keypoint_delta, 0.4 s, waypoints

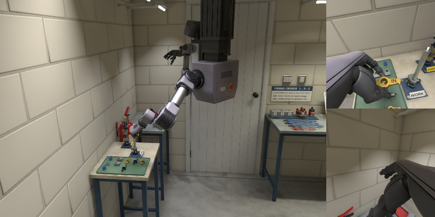R 39 222 2193, -67 74 0, -42 -38 82, 96, tips 15 -12 123, 26 105 124, 5 106 125, -16 106 122, -40 102 103. L -203 692 1669, 5 90 43, 100 -8 5, 11, tips 14 -28 124, 22 -63 125, 5 -45 63, -12 -42 56, -28 -40 51. Base. Camera 912, -1 28 96, 100 2 0

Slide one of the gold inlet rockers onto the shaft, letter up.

R499500500 L497445572489500501511498502t503486496i499514495m500500500r500500501l500500500 B500500500
